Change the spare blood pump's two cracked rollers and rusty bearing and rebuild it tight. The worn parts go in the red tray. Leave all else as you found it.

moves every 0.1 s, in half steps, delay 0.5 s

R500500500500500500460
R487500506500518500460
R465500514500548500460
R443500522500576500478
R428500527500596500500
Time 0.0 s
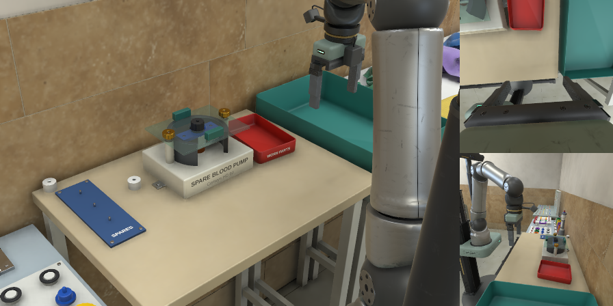C531 R557622517500600500576500565110e558545429

R421500530500606500500
R421502530500608500500
R421502528500608500500
R421500530500608500500
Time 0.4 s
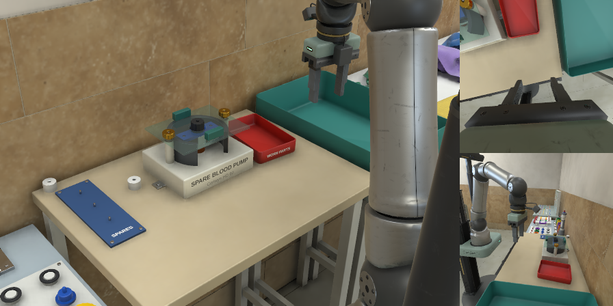C531 R550622520500600500593500536048e555547431

R421502530500608500500
R421506530500610500500
R421510530502610500500
R421514530502608500500
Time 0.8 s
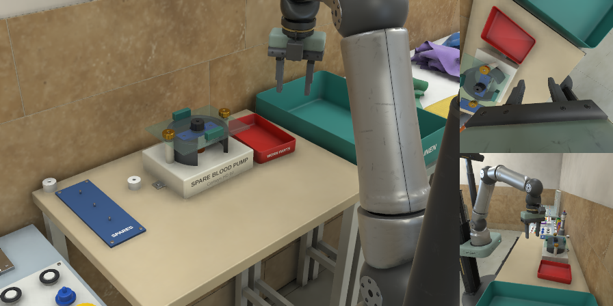C531 R534622526500600500594500467048e548550436

R428522527500604500500
R436534525500598500500
R454536516502572500500
R476532508502536500500
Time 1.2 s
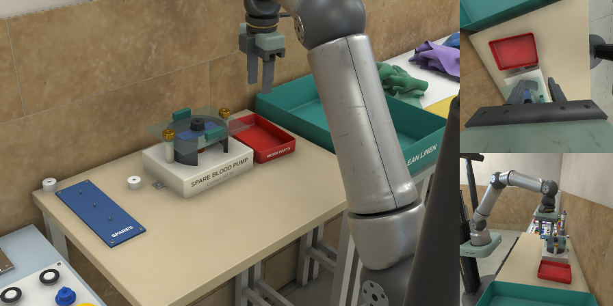C531 R517623533500600500538499408048e536556444

R493522503
R498512502
R498504500
hold
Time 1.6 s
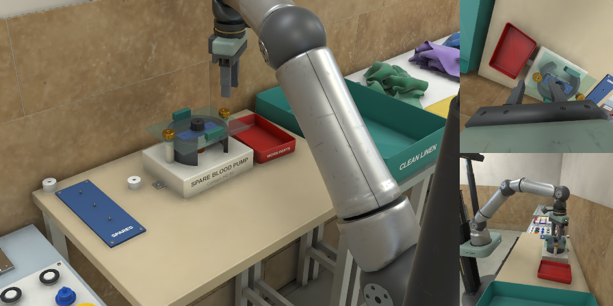C531 R500630538501600500461500408048e523568451

hold
R500504500500500500494
R502522498500502500500
R503540496500504500500
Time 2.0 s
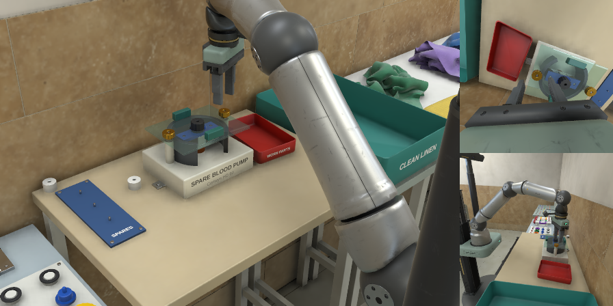C531 R500633539500600500456500410048e522569451

R503544496
R500538498
R500524500
hold
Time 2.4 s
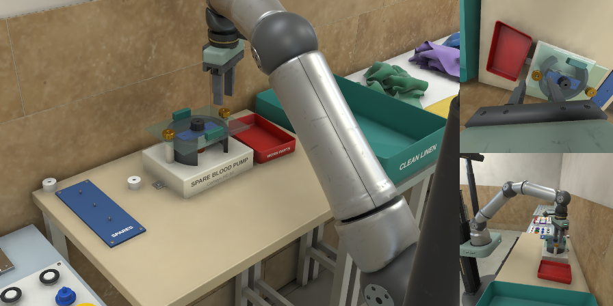C531 R500635539500600500456500410042e522569451

hold
R502500500500500500460
R502500500500500500460
R500500500500500500473
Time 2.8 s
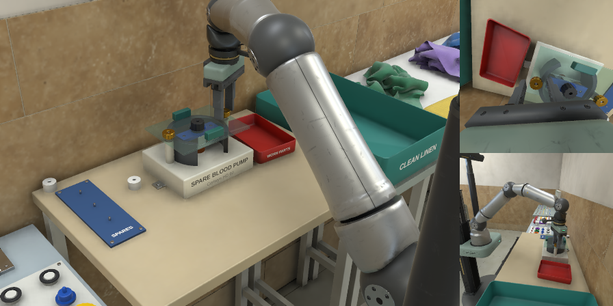C531 R500643538500600500455500411042e520570451

hold
hold
hold
hold
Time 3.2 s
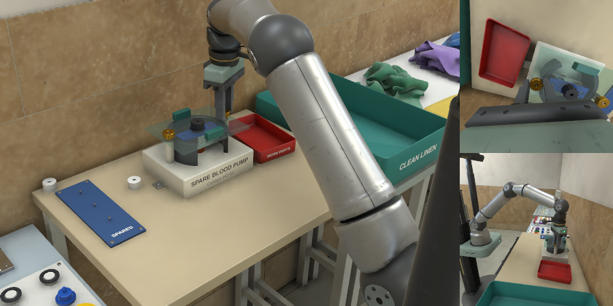C531 R500643538500600500455500411024e520570451

hold
R500500500500454500500
R500500500500408500500
R500500500500392502500
R500500500500392502500
R500500500500392500500
R500500500498392500500
R500500500498392500500
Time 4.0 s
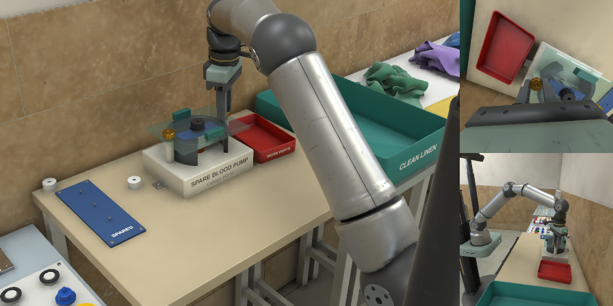C531 R500643538500600500487500401024e522569452

R500500500500392500500
R500500500500390500500
R500500500498390500500
R500500500498392500500
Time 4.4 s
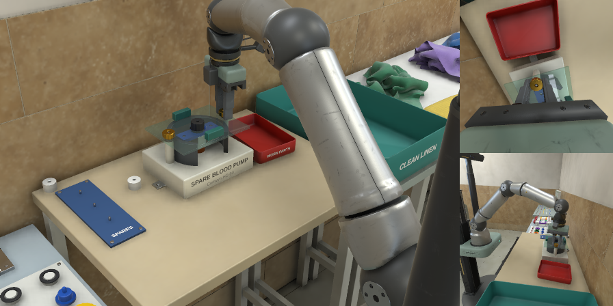C531 R500643538500600500565500424024e527567454

R500500502500392500500
R500500500500392500500
R500500500500392500500
R500500500500392500500
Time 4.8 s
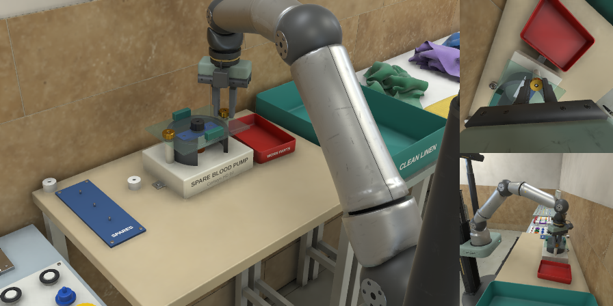C531 R500643538500600500600500497024e532567455

R500500500500390500500
R500500500500390500500
R500498500500392500500
R500498500500392500500
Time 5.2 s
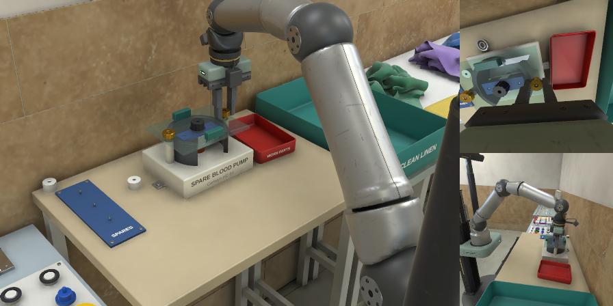C531 R500643538500600500577500564024e536567457

R500498500500392500500
R500498500500392500500
R500498500500390500500
R500498500500390500500
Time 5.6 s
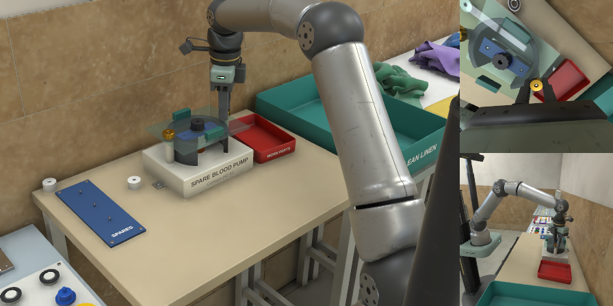C531 R500643538500600500493500600024e541567459

R500498500500400500500
R500498500500440500500
R500498500500478500500
hold
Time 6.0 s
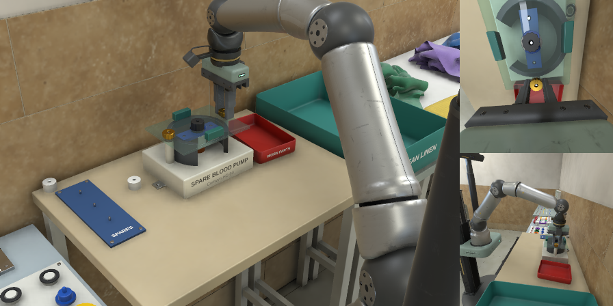C531 R500643538500600500422500562024e546568462

hold
R500498500500502500511
hold
hold
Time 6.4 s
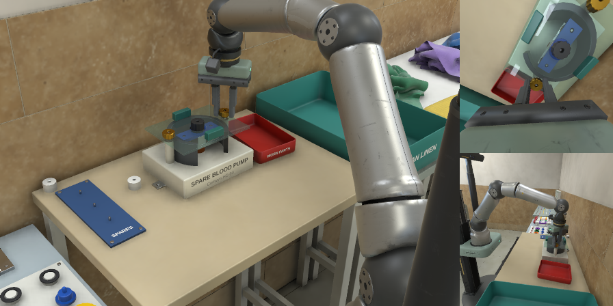C531 R500643538500600500402500518024e548569463

hold
R500502500498506500500
R500502500500546500500
R500500500500588500500
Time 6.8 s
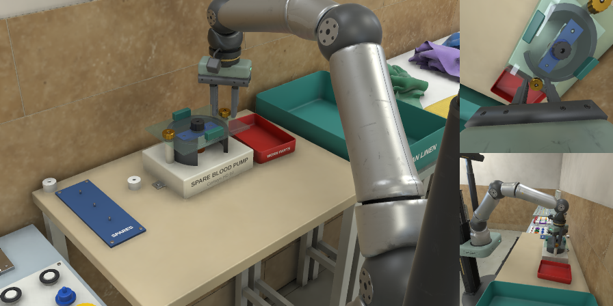C531 R500643538500600500402500519035e548569463

R500498498500604500500
R500500500500608500500
R500500500500610500500
R500500500500608500500
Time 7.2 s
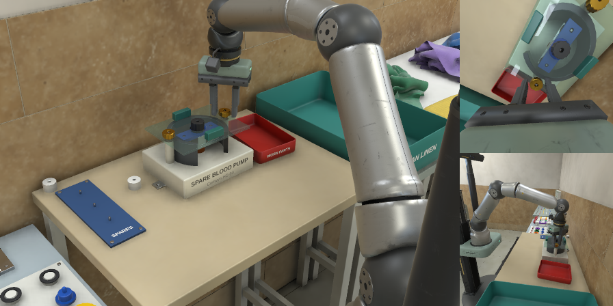C531 R500643538500600500406500533035e547569463

R500500500498608500500
R500500500498608500500
R500500500500608498500
R500500498500608498500
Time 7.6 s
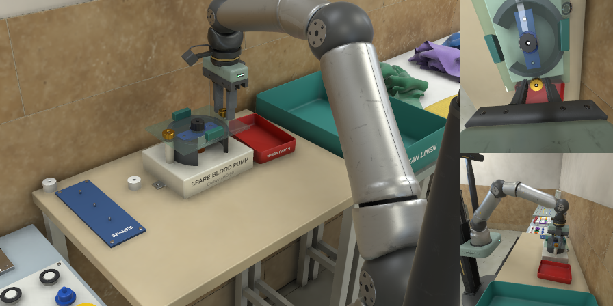C531 R500643538500600500460500592035e543567460

R500500498500610500500
R500500500500610500500
R500500500500608500500
R500500500500608500500
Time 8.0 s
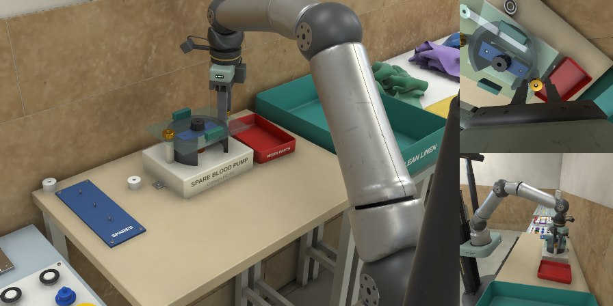C531 R500643538500600500540500592035e538567458

R500500500500608500500
R500500500500608500500
R500500500500608500500
R500500500500608500500
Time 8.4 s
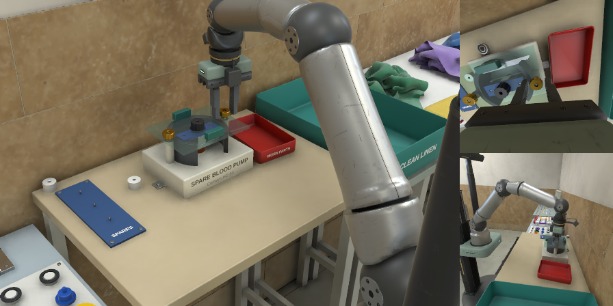C531 R500643538500600500595500532035e534567456

R498500500500610500500
R500500500500610500500
R500500500500608500500
R500500500500608500500
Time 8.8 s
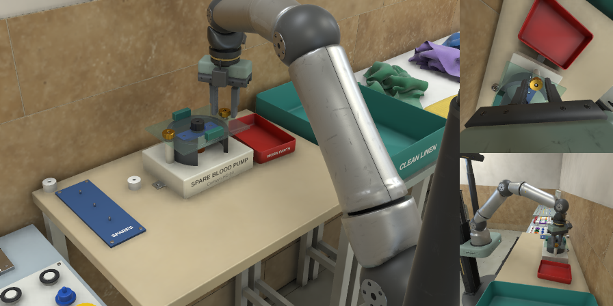C531 R500642538500600500587500451035e529567454

R500500500500608500500
R500500500500600500500
R500500500500562500500
R500500500500522500500
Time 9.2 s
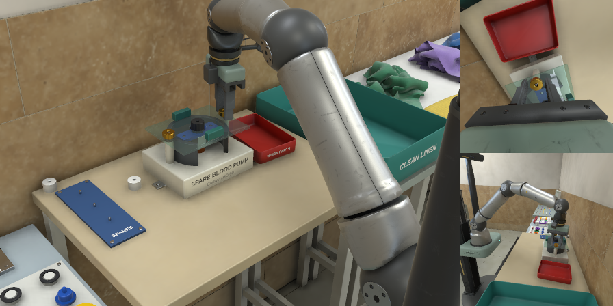C531 R500642538500600500532500405035e526568453

hold
R500500500500498500465
hold
hold
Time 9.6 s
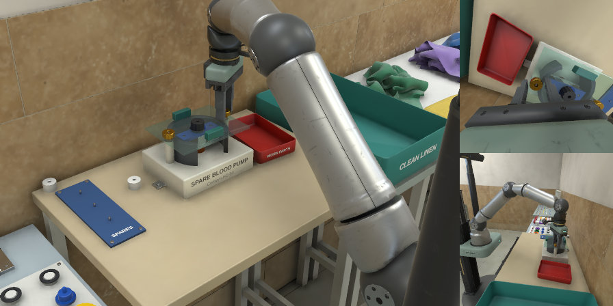C531 R500642538500600500456500410035e520569451

hold
R500500498500492500500
R500500498500454500500
R500500498500414500500
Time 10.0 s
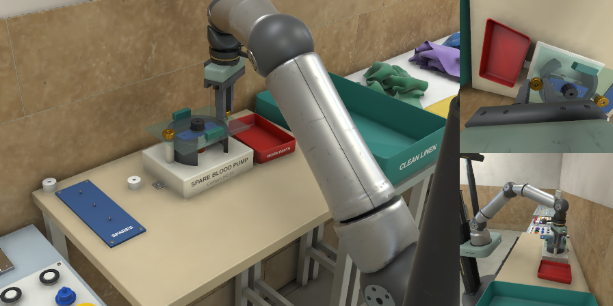C531 R500643538500600500455500411026e520569451

R500500498500394500500
R500500498500390500500
R500500498500390500500
R500500498500390500500
R500500498500390500500
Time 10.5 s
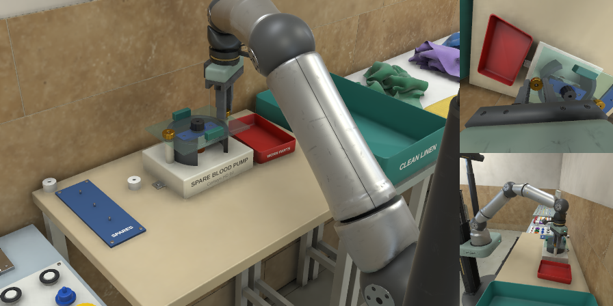C531 R500643538500600500477500403026e522569452

R500500498500390500500
R500498498500388500500
R500498498500390500500
R500498498500390500500
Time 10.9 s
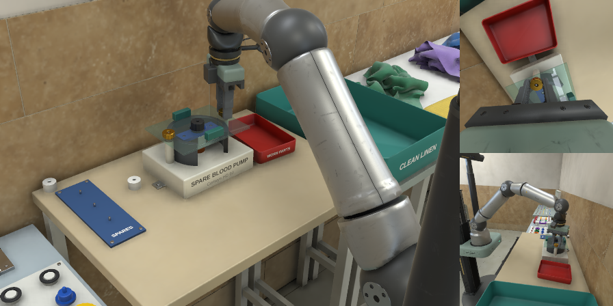C531 R500642538500600500556500417026e527567453

R500498498500390500500
R500498498500390500500
R500498498500390500500
R500498498500388500500
